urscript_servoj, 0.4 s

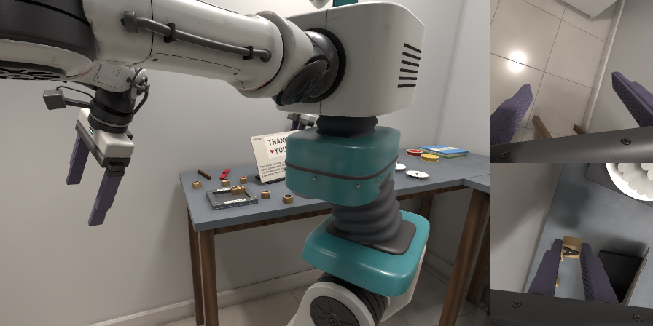R joints 40 82 -47 96 -88 71 117, 445 -457 886, 20 19 -96, -94 30 -14, 27. L joints 42 97 -47 136 -117 74 136, 389 431 958, 41 23 -88, 91 -6 41, 115. Torso joints 374. Base. Camera -171 593 1174, 62 -73 -29, -76 -65 -1
servoj([0.7033, 1.4389, -0.8146, 1.6818, -1.5343, 1.2384, 2.0410]) # right
rq_move(201) # right
servoj([0.7272, 1.6915, -0.8208, 2.3654, -2.0484, 1.2974, 2.3656]) # left
rq_move(25) # left
set_torso([0.374])
set_base([0.000, 0.000, 0.0000])

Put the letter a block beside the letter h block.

servoj([0.8796, 1.3569, -0.7464, 1.9618, -1.8407, 1.4980, 1.9693]) # right
rq_move(213) # right
